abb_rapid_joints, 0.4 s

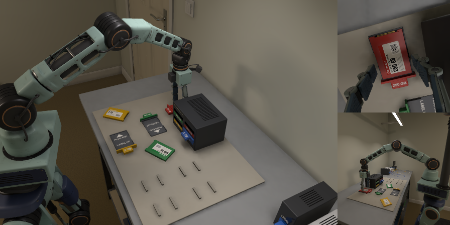R joints -21 60 15 63 -15 58 21, 596 311 52, 1 1 -100, 27 -96 0, 77. Torso joints 442. Base. Camera 341 -728 846, 15 77 -62, 98 -19 1
MoveAbsJ [-21.4,60.1,14.6,63.1,-15.2,57.7,21.1], vmax, fine, tool0;
g_MoveTo 76.6;
Set_torso [441.5];
Set_base [0.0,0.0,0.0];

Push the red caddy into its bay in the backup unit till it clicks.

MoveAbsJ [-21.0,52.1,14.5,79.0,-14.8,50.6,23.8], vmax, fine, tool0;
g_MoveTo 54.8;
Set_base [0.2,0.0,0.0];
